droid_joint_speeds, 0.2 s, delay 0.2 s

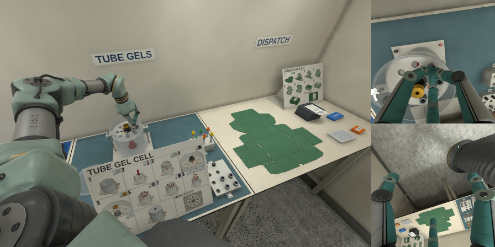R joints 5 115 20 106 -106 132 65, 308 -463 1344, 0 0 -100, 0 100 0, 142, tips 0 -82 147, 71 41 147, -71 41 147. L joints 102 72 -123 66 -97 72 -45, 478 628 1027, 17 2 -99, 95 -27 16, 0, tips 0 6 146, 6 -2 146, -4 -3 145. Torso joints 505. Base. Head 33 40. Camera 93 43 1549, 64 41 -64, 54 -84 0

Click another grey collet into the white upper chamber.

[0.03, -0.01, -0.02, 0.01, -0.01, 0.01, -0.01, 0.00, 0.000, 0.000, 0.000, 0.000, 0.000, 0.000, 0.000, 0.000, 0.000, 0.28, -0.03, 0.01, 0.11, -0.21, 0.34, 0.06, 0.90, 0.000, 0.046, 0.022, 0.047, -0.027, 0.036, -0.045, -0.028, 0.033, 0.001, 0.000, 0.000, 0.00, 0.00, 0.00]
